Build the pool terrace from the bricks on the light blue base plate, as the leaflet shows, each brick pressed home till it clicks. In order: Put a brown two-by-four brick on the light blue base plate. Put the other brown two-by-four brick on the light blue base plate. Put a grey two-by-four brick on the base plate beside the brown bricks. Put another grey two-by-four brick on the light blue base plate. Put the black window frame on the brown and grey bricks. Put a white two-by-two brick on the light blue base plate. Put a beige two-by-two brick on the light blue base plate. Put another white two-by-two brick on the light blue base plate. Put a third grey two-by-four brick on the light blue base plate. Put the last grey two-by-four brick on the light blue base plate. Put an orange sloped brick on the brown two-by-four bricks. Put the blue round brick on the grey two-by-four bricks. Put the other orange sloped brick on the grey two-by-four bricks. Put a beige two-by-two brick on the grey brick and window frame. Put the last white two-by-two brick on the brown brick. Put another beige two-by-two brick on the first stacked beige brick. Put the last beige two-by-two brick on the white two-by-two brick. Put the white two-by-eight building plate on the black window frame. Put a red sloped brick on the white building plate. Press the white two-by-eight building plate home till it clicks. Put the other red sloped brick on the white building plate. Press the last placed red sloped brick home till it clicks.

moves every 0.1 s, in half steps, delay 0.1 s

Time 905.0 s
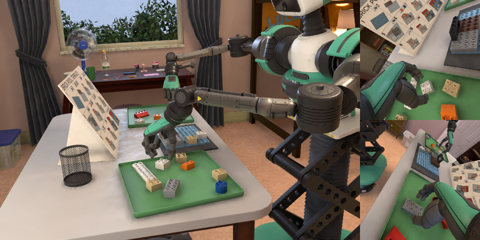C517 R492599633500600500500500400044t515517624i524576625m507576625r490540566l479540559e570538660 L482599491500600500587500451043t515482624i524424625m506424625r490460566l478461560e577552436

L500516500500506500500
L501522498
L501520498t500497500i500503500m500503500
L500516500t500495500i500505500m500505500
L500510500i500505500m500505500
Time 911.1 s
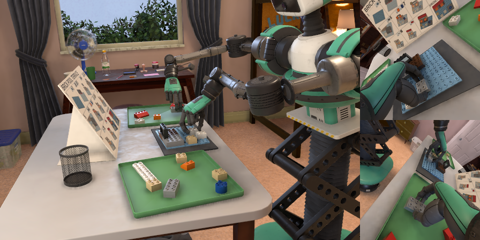C517 R494601627500600500519500402025t515526624i524566626m506567625r490542556l478541551e567538659 L509603557498600502596501526031t515477624i524431625m506431625r490458558l478460554e557554480

R524492401498416499500 L496458473500492500500t500505500i500494500m500494500r500500501l501500500
R527494401500414500500e435484459 L488452439500482500500t500510500i500490500m500490500r500500503l500500502
R527492401500416500500 L482460402500472500500t500514500i500486500m500486500r500500504
R526490399500416500500 L478478379500464497500t500517500i500484500m500483500l501502503e513490428
R526492399498416499500 L477494370500462497500t500512500i500488500m500488500l501502503e518494424
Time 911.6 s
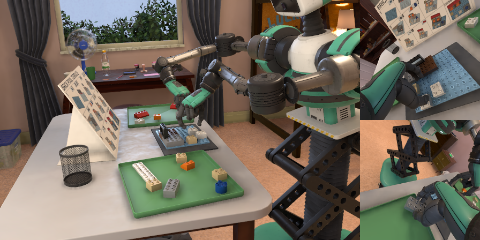C517 R500599605500600500575500434025t515526624i524566626m506567625r490542556l478541551e551535650 L508595550498600502594501534047t515484624i524422625m506422625r490459560l478460554e557552473

R524494401498416499500 L477500367498460499500r500500502l501501503e523498428
R525496404500418500500 L479502369498462499500e525502432
R524496408500422500500 L479500369498462499500r500500502l500500502e526500436
R521504424500436500500 L479502369498462499500r500500502e528500440
R512514450500460500500 L476502369498460499500e529498446
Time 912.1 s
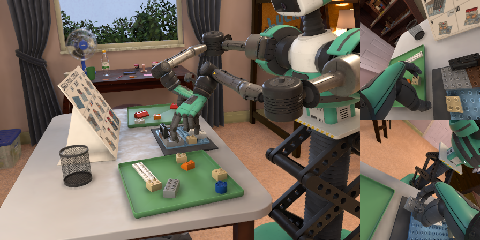C517 R507598578500600500600500507025t515526624i524566626m506567625r490542556l478541551e536531633 L502594514499600501576500565076t515499624i524408625m507408625r490459564l479461558e563551455

R506518477500480500500 L476502369498460499500r500501501e529496452
R504512493 L477502370498462499500r500501501e527496458
L477502370497462500500e526496462
R500500500 L477502370499462502500e521496468
L479502371500462500500e519496474
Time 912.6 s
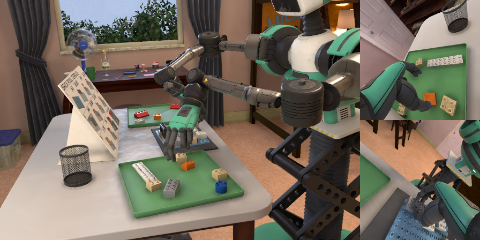C517 R509600572500600500596500527025t515526624i524566626m506567625r490542556l478541551e532532626 L496594481500600500550500587076t515499624i524408625m507408625r490460566l479461559e570550443

Ri496477491m500482492r500501500 L479502377498464499500e515494481
L485510402498470499500e508498491
L490520440499482502500
L494522472499492502500
L498512490
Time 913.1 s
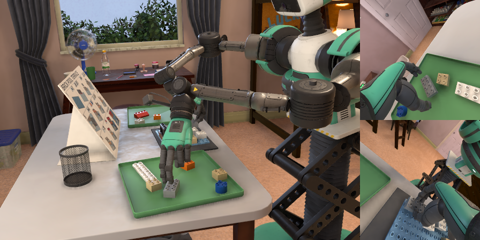C517 R509600572500600500596500527025t515526624i522566625m507566625r490543556l478541551e532532626 L491597454500600500525500597076t515499624i524408625m507408625r490460566l479461559e574550439

hold
L502498501500500500500
hold
L500500500
R500502500503500500500 L502508501
R499504502505498497500 L504516501
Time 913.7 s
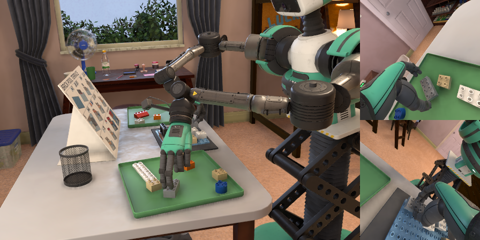C517 R509600572500600500596500527025t515526624i522566625m507566625r490543556l478541551e532532626 L491598453500600500524500597076t515499624i524408625m507408625r490460566l479461559e574551439

R499504502 L503524500
R499504502504500498500 L501526498t500497500i500503500m500503500
R500504500 L500522500t500494500i500505500m500505500
R500506500 L502514501i500505500
R502508501 Lt500495500i500505500m500505500
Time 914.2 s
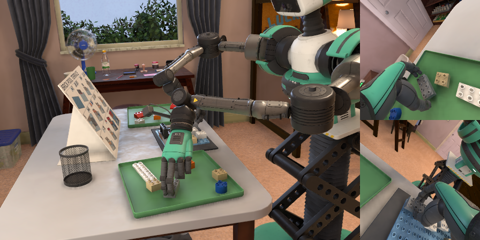C517 R509602572502600503596497527025t515526624i522566625m507566625r490543556l478541551e531532624 L491604453500600500524500597071t515496624i524411625m507410625r490460566l479461559e574553439

R503510500 L502502501t500495500i500505500m500505500
R503514500 L500500500t500495500i500505500m500505500
R502520501t504538483m498482492 Lt501500500i500501500m500505500
R502528501 Lt501493500i500503500m500503499
R502536501 Lt501476498i499511500m500510498r500500498l500499498
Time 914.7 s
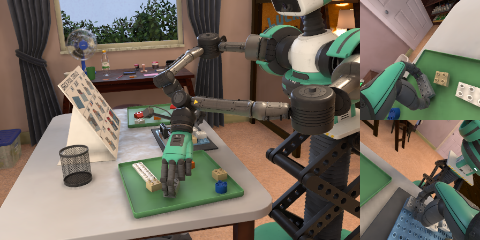C517 R509603572501600503596498527025t515526624i522566625m507566624r490543556l478541551e531533624 L491604453500600500524500597061t515492624i524416625m506416626r490460566l479461559e574553439

R502534501t505539483i499479492 Lt502460492i499518498m499516496r500500497l501500497
R502538501 Lt503457489i498521497m499520495l501499497
Lt503457488i498523496m499521494r500500497l501499497
R499534502t504537486i498481494m499485495 Lm500522494r500500497
R499520502t502529491i499485496m500488497 Ll500500498
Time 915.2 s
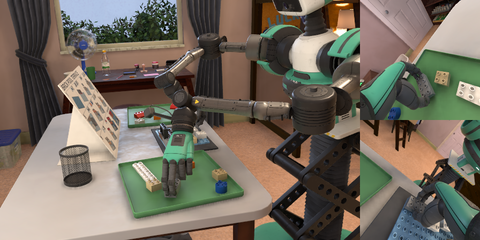C517 R509604572500600503596499527025t516525624i523565625m506565623r490543556l478541551e530534624 L492604453500600500524500597057t515489625i523416626m506417625r490460562l479460556e574553439

R499504502t502524493i499487497m500491498 Lr500500497l500500498
R499502502t501520495i499489497m500492498
Rt501516496i499491498m499494498 Lr500499497l500499498
Rt501513497i499492498m500495498
hold
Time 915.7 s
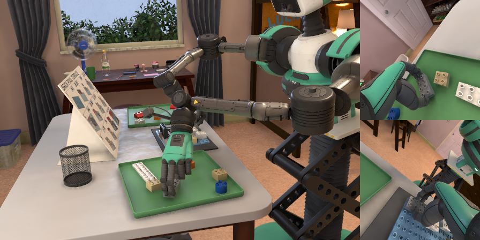C517 R509603572501600503596498527026t515525624i524566626m506566625r490543556l478541551e531534624 L491605453500600500524500597057t514489624i524417625m507417625r490460559l479460553e574554439

Rt501516497i499490498m500493498 Lt505458488r499499499l500499499
Rt501521495i498488497m499491497
Rt502523493i498487496m499490496
Rt502522494m499490497 L499502502r500499499
Rt501520494i499488496m500491497
Rt501519495i499489497m500492497
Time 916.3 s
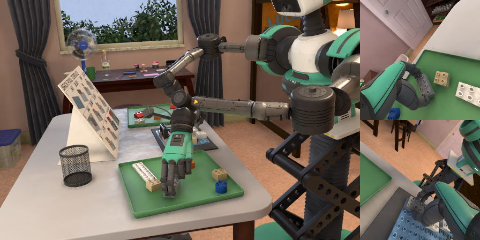C517 R509603572501600503596498527026t515525624i524566626m506566625r490543556l478541551e531534624 L491604453500600500524500597057t514489624i524417625m507417625r490458557l478458551e574553439

hold
Rt501518495
hold
R499504502t501509498i499495499m500496499 L499490504500502500500
R499500502t500501500i500499500m500499500 L499474507500504500500
R499498502t500499500i500501500m500501500 L500458531500520500500
Rt500498500i500501500m500501500 L504452571498546499500e502476491
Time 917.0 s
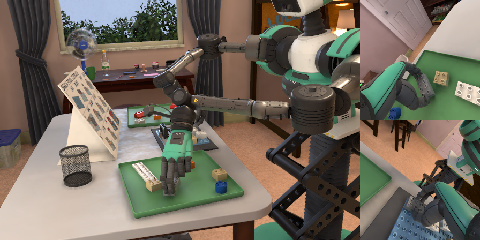C517 R509603572501600503596498527027t515525624i524566626m507567625r490543556l478541551e531534624 L491603454500600500524500597057t514489624i524417625m507417625r490458556l478458551e574553439

R499490502500502500500t500498500i500502500m500502500 L506458606500568500500t506458488e502478491
R497474503500508500500t500498500i500503500m500503500 L508470623501580498500e501486496
R491464511500526500500t500496500i500506500m500505500r500500501l500500501 L508480628501584498500e497494500
R479466522499550502500t500496500i500508500m500506500r500498503l500500503e519488534 L507482630501584498500e495496506
R472476534499572502500m500505500r500497504l500499503e527494543 L509484631500584500500e490494510
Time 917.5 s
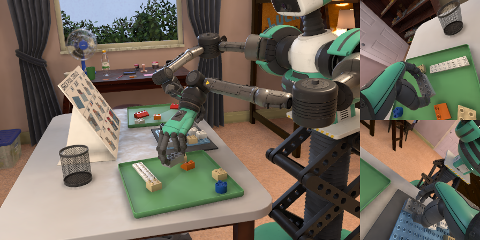C517 R508599573502600503598498520035t515521624i524571626m507571625r490543556l478541551e531532626 L493593478500600500572500569057t517489624i524417625m507417625r490458556l478458551e574549437

R468482539499582502500i500503499r500499504l501498505e532498549 L509482631502584501500
R468492539500584500500r500499503l500499503e536504550 L510484630503584500500t502458488m499521495
R467496537500584500500r500500502l500500503e539506550 L507484630501584498500
R467500537499586502500r500500502l500500502e542510553 L505484629501584498500
R467502540499586502500r500500502e549508553 L507484630503584500500
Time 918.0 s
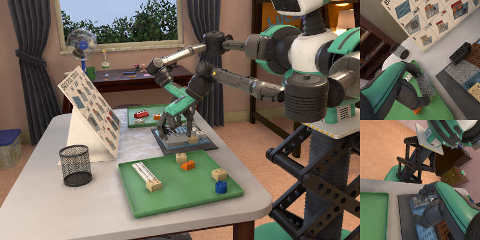C517 R500595581503600501589498454043t515518624i524576625m507576625r490540562l478540556e539532638 L495589511500600499600500504057t516489624i524417625m507417625r490458556l478458551e570547442

R467500540500584503500r500500502l501500501 L507482627503584500500
R468496539502584501500r500500502l501500501 L507478630502584501500
R470504537502584501500r500500502 L510486630503584500500
R467502537500586503500r500500502 L507484630503584500500
R467502537500586503500l500499501 L504492628501584498500
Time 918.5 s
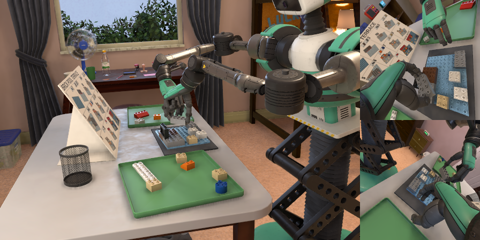C517 R491595591502600500534499406043t515518624i524576625m507576625r490541565l479540559e551534650 L497585543500600499577499436057t516489624i524417625m507417625r490458556l478458551e562546457

R468500539502586501500 L507504627501582498500e469492617
R468500539500584500500 L507532604502568501500e479482602
R467500537502584501500 L504564568502544501500e490490569
R468498536502586501500 L499576530502522501500e499510538
R469500534502586501500 L499570507e503526515
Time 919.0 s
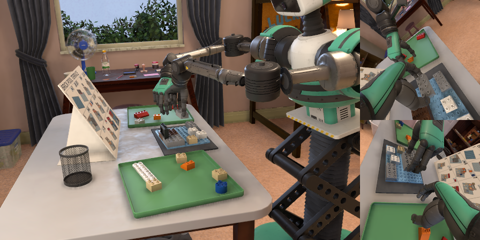C517 R483595601501600499462499408043t515518624i524576625m507576625r490540566l478539559e565537658 L498590570500600499526499403057t516489624i524417625m507417625r490458556l478458551e555544482

R468498536502586501500 L500544500e503520503
R467500537503586500500 L501522498
R467502537503584500500
R468506536503582500500 Lt502458488
R474512528503568500500
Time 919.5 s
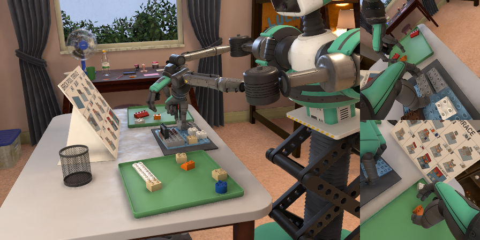C517 R474595610500600499409500458043t515518624i524576625m507576625r490540566l478539559e570538660 L498600571500600500522500403057t516489624i524417625m507417625r490458556l478458551e556548484

R482518519503546500500
R491518511503526500500
R496512505
hold
hold
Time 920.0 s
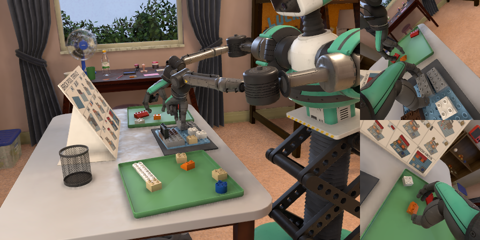C517 R470599614500600500400500493043t515518624i524576625m507576625r490540566l478539559e567538659 L498600571500600500522500403057t514489624i524417625m507417625r490458556l478458551e556548484

hold
hold
hold
L501498498
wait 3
R501506498 L504500501501498498500
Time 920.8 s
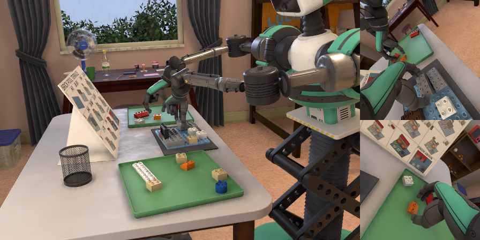C517 R470599614500600500400500493043t515518624i524576625m507576625r490540566l478539559e567538659 L498600571500600500523500403057t514489624i524417625m507417625r490458556l478458551e556548483

R501516498 L509502502503494497500
R503524500 L509502502503494497500
R503526500t500503500i500498500m500497500 L506502499501496498500
R502522501t500508500i500492500m500492500 L503504500
R500514500t500511500i500489500m500489500 L502506501
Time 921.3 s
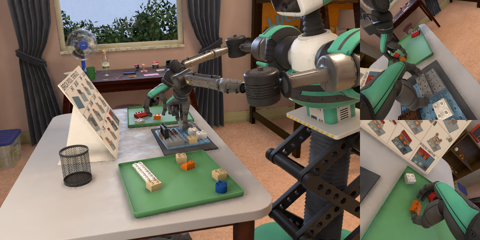C517 R470604614500600500400500493041t515519624i524575625m507574625r490540566l478539559e567538659 L500601571502600501526501403057t514489624i524417625m507417625r490458556l478458551e556548482

R500506500t500504499i500499500m500499499 L500506503
Rt501515496i499494499m499494498r500500498l501501498 L499506502
Rt503529490i498488497m499487495r500500497 L500512500
Rt504537484i498481494m499481492l501501497 L503520500
Rt504535485r500500497 L506528499
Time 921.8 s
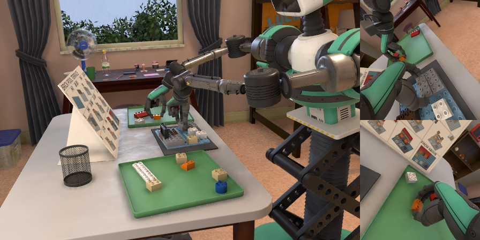C517 R470605614500600500400500493027t515527623i524569625m506569625r490540564l479540558e566538659 L500602572502600501526501403057t514490624i524417625m507418625r490458556l478458551e556549482

Rt504536485i498480494m499480492r500500497l500500498 L506536499
Rl500500498 L506538499
Rt504536484r500500497l500500498 L506538499
Rt504535485i497482494m500482493l500501498
Rt503533487i498484495m500484494r500501497l500501498 L504534498t504467494i499516498m500515497
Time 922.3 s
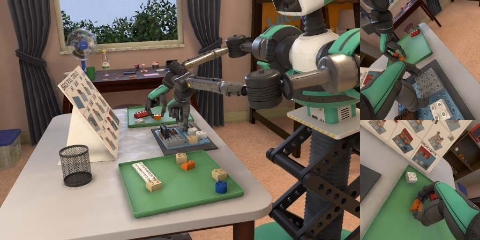C517 R471605614500600500400500493025t515527624i524568625m506568625r490540560l479540554e566538659 L500603572501600502527502404057t513490624i523418625m506418625r490458556l478458551e556550482

Rt503530488i498485495m500485494l500501498 L503520497t501488500i500505500m500505500
Rt502529489r500501498l500501498 L498504496t500501500i500499500m500499500
Rt502528490i498486496m499486495r500501498l500501498 L498502496i500499500m500499500
Rt502527490i498487496 L500502497t500501500i500499500m500499500
R500500500r500501499 Lt502495501i501501501r500502510l501503508
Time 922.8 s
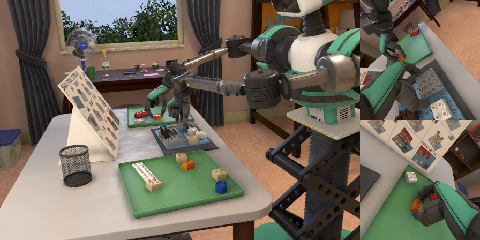C517 R470605614500600500400500493026t515527624i523568625m507568625r490542557l478542551e567539659 L500603572502600501526501403062t513493624i523416625m506416625r490458556l478458551e556550482

Lt502487500i500505500m500504500r500502509
Lt503478498i500510499m500509499r500501505l500501504
Rt503529489i499486496m499485494r499501500 Lt501490500i500505500m500505500r500500498l500500498
L500500500t499502500i500499500m500499500r500499495l500500498
L500498500t499503500i500498500r500499496l500500498
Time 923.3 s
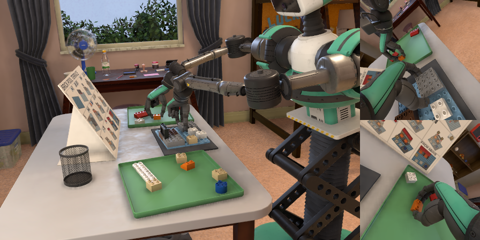C517 R470605614500600500400500493026t515527624i523568625m506568625r490543556l478542551e566539659 L500603572502600501526501403059t514490624i524416625m506416625r490459562l479461556e556550482

Lt499504500i499498500m500498500l500499498
R501492496500504500500 L500490497t500504500i500497500m500497500r500500498
R503480487500508500500 L501472496t500504500i500497500m500497500l500499498
R510470462500522500500 L506456474500508500500t502493500i501507500m500506500r500501507l501501505e499478473
R521472424500544500500t502528490 L514448439500520500500t502488500i500512500m500512500l501501506e503480446
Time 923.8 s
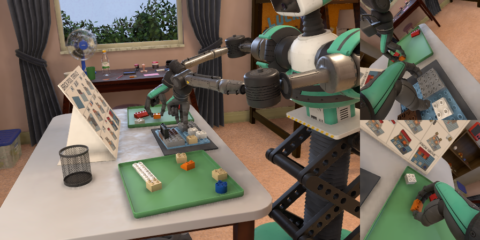C517 R470603613500600500400500497026t515527624i524568625m506568625r490543556l478542551e566538659 L500599571502600501526501403069t513496624i523412625m506412625r490459558l478460554e556549482

R529476392502562501500 L517456400500532500500t501488500e511490421
R533478375503572503500 L522476376501540498500t501495500i500502500m500502500e518506412
R533480372503576503500 L524494367501542498500t501483497i499508499m500507498r500500498l500499498e524514414
R534482370503578500500 L526502364500544497500t500498500i500501500m500501500r500500501l500499500e529514420
R536482371501578498500 L526504364498544499500t500490498i500507499m500507499r500500499l500500499e530510429
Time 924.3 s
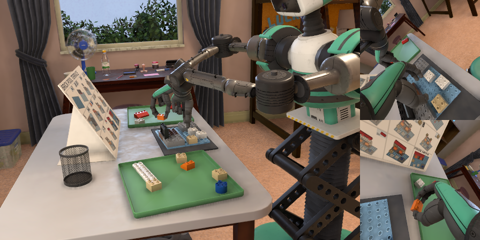C517 R478597585499600500413499550026t515527624i524568625m506568625r490543556l478542551e549536648 L505592545501600501497501400037t516477623i523426625m506425624r490460565l479461558e559548463

R537482370501576498500e399490358 L526504364498546499500t499506501i501498500m500498501r500500501l500500501e529508436
R536484374503574500500e419480350 L526504364498544499500t500505501l500501501e530506442
R532484379502570501500e440466350 L526504364498544499500i500497501e530502447
R528492404502556501500e464464374 L526504364500544500500e531498453
R518508440500536500500e483474416 L528502365501546498500t500501500e530496457
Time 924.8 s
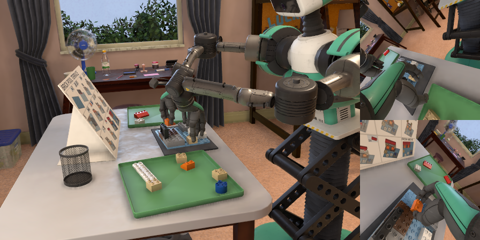C517 R487594557499600500455500589026t515527624i524568625m506568625r490543556l478542551e526531614 L511593514500600500464500407041t515481624i524425625m506425625r490460566l478461560e567550447

R509518474498518499500e493486458 L528502365498546499500e526494462
L527504367498544499500e525492466
L525504365498544499500e525490469
L526502364498544499500e524486471
L527504367498544499500e520474472
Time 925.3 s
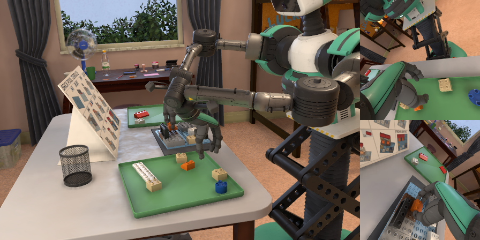C517 R489596549500600500471500596026t515527624i524568625m506568625r490543556l478542551e524527602 L518594478500600501429500430042t515482624i524425626m506424625r490460566l478461560e575548437

L524504370498542499500e519458474
L520510394498534499500e514456483
L513520431498522499500e508476491
L507522467e501494498
L502514488500504500500
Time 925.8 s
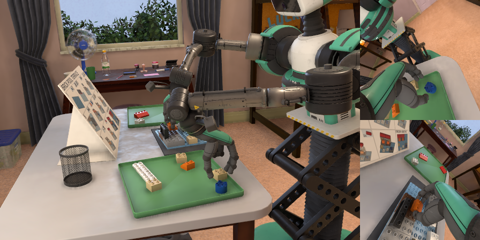C517 R489596549500600500471500596026t515527624i524568625m506568625r490543556l478542551e524528602 L522597453500600500412500452042t515482624i524425626m506424625r490460566l478461560e579541431

L500502497
hold
hold
R500502500499496502500 L503508500498500499500
R500504500497494500500e502490504 L504516501
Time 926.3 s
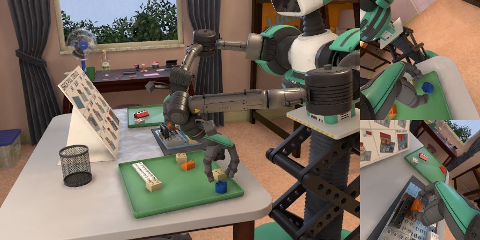C517 R489596549500600500471500596026t515527624i524568625m506568625r490543556l478542551e524528602 L522598452500600500412500453042t515482624i524425626m506424625r490460566l478461560e579541431

R502504501497494500500e503484505 L504528501
R502502501497496500500e503484503 L503530500t500497500i500503500m500502500
R502504501 L501526498t500491500i500509500m500508500
R500508500 L500516500t500489500i500511500m500511500
R502508501 Lt500490498i500505499m500504499r500500499l501500499
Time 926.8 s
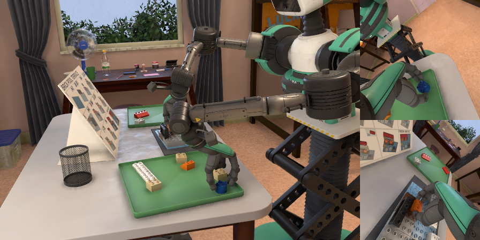C517 R489597549499600498467502594026t515527624i524568625m506568625r490543556l478542551e525525603 L523605452501600500412500453032t515477624i524430626m506429625r490460566l478461560e579543432

R502508501 Lt500501500i500501500m500501500r500500501l501500500
R502510501 Lt501489497i499508498m500505498r500500499l500500499
R500516500 Lt502475492i498516496m500513496r500500497l500499498
R502522501 Lt505461483i497522492m499519492l501500497
R504526501t502530489i498484495 Lr500500497l501499497
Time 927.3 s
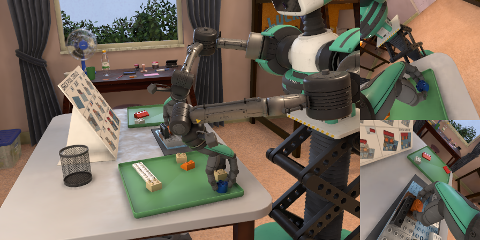C517 R489599549499600498467502594026t515527624i524568625m506568625r490543556l478542551e525526603 L523605452500600500412500453024t515473624i524434625m506434624r490460564l479461558e579544432

R504524501 Lt505462483r500500497
R503526503t504533487m500484494 Lt505463484m500517493l500500498
Rt504534486 Lt504466486i498519494m500516494r500500497l500500498
R503524503t504533486 Lt504470488i498517494m500514495l500500498
R502514501t503530489i499486496m499486495 Lt503473490i498515495m500512495r500499497l500499498
R500504500t503527491i499487497m499487496 Lt503476492i497513496m501511496l500499498
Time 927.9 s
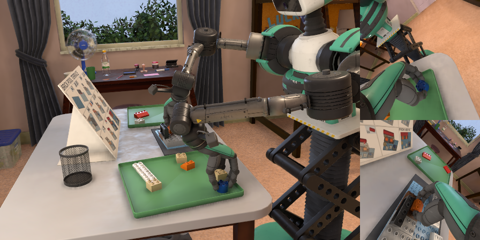C517 R489599549498600498467502594025t515527624i523568625m506567624r490543556l478542551e524527603 L524605452500600500412500453023t515472624i524434625m505434625r490460560l479460554e579544432

R500504500t502526491i499488497m500488496 Lt502479493i498512496m501509496l500499498
R500504500t502524492i498489497m500489496 Lt502480494i498511497m500509497r499499498
Rt502522493i498490497 Lt502481494m500508497l500499499
Rt502520494i499491498m499490497 Lr499499499l500499499
Lt502479494i498512497m500509497r500498499
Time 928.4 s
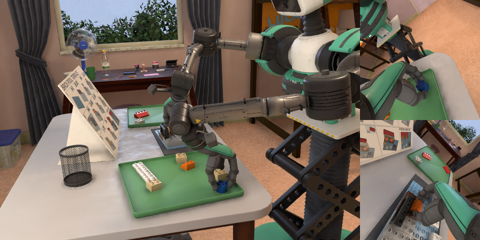C517 R489599549499600498467502594026t515527624i523568625m506568625r490543556l478542551e524527603 L523605452500600500412500453024t515473624i524434626m506434625r490458556l478459552e579544432

R500504500t501510498i500496499m500495499 L499490502500498500500t502476492i498514496m500511496
R500500500t500501500i499500500m501500500 L499472504t503473491i498515495m499512495
R500498500t500499500i500501500m500501500 L496454527500484500500t503474491
Rt500499500i500502500m500502500 L490446562500464500500
R500492500500498500500t500499500i500502500m500502500 L486452599500442500500t503475492m500511496e504486495
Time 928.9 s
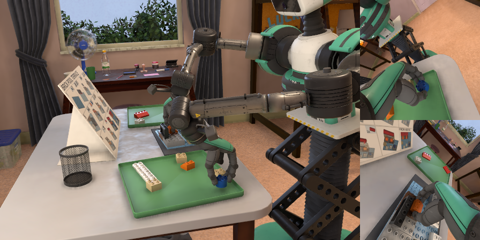C517 R489599549500600498467502594029t515525624i523570625m507569625r490543556l478542551e524527603 L523600454500600500414500449024t515473624i524435626m506434625r490457556l478458551e579542431

R498478499t500498500i500503500m500502500 L482468623500430500500e503492497
R483454496500488500500t500493500i500506500m500505500r500499502l500499501 L480486634500422500500e503498497
R459432490500470500500i500505500r500498503l500498504 L479494638500420500500e503502497
R434422482500452500500i500502500m500504500r501497504l501497504e508458499 L479496638502420501500t503476492i498513496m500510496
R415426477502438501500r500499506l501499505 L478496640503420503500
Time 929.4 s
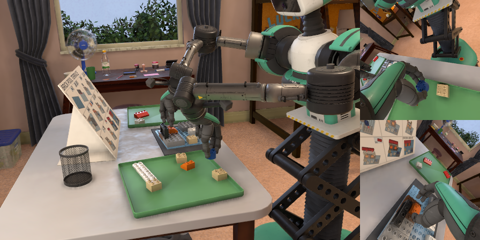C517 R486591548500600498458502591040t515520624i524576625m506574625r490542558l478541552e525523604 L518593483501600499456499410024t515473624i524435625m506434625r490457556l478458551e580540431

R402432474502428501500r500500504 L478494640503420503500t502477492
R398440473502424501500r500500503l500500503 L481498640502420501500e479480519
R402444474502428501500i500501500r500500502 L479496638500422503500m500509497e466462532
R413452477502434501500r500500502l500500502e503492497 L479494636502422504500e459446547
R434470482500448503500r500500502 L482494633502424504500e452438564
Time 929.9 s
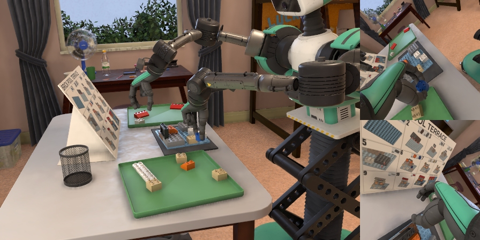C517 R462574542501600500415501553043t515518624i524576625m506576625r490540564l478539558e527517603 L513592517502600499522499403024t515473624i524435625m506434625r490457556l478458551e575536435

R459490490499468502500l501500501 L481492627502428504500e449432585
R481512495499486502500 L482498625500430503500e446458598
R491512498499494502500 L481496630500428503500e446480613
L479498636502424504500e448492636
L478498634502424504500e456508651
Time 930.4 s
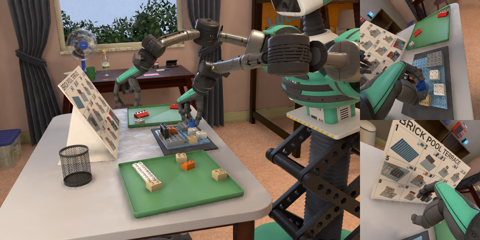C517 R453572539500600500404500529044t515518624i524576625m506576625r490540566l479539559e526518602 L509591548502600500575498434024t515473624i525435625m506434625r490457556l478458551e562524457

L481506621500430503500t503477493e469542645
L490520582500452503500e481562601
L496530543500474503500e492558553
L497522513e496534520
hold
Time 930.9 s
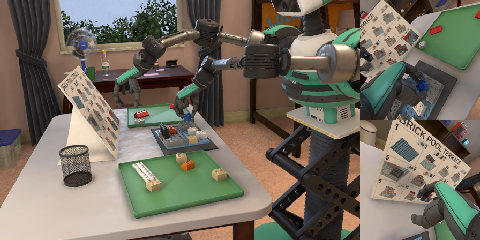C517 R453572539500600500404500528044t515518624i524576625m506576625r490540566l479539559e526518603 L505594573501600501597500477024t515473624i525435625m506434625r490457556l478458551e555533485

L500500500499500502500
hold
hold
Lt504478493i497512496
hold
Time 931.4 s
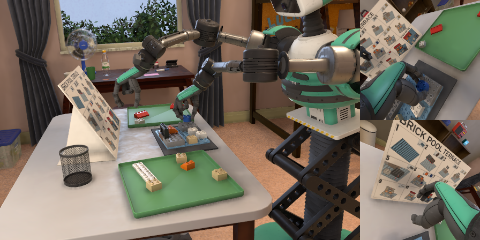C517 R453572539500600500404500528044t515518624i524576625m506576625r490540566l479539559e526518603 L505595573500600501598500478024t515473624i525435625m506434625r490457556l478458551e555535486

L504504501500498500500
L507508501t503477493i498514496e500520500
L507510501501498498500t502475492m500510496e500528497
L501510498e500526497
L498510499e501522498
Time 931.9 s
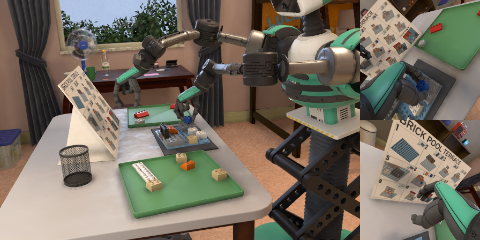C517 R452572539500600500404500528044t515518624i524576625m506576625r490540566l479539559e526518603 L505596573500600501598500479024t516473624i523434626m506434625r490457556l478458551e555538485

L498508499e501522498
L500510500e501524498
L502516501t503471489i498517494m500513495e502526501
L503522500t505464484i497521492m499517493e502528501
L503526500t505462483e503528503
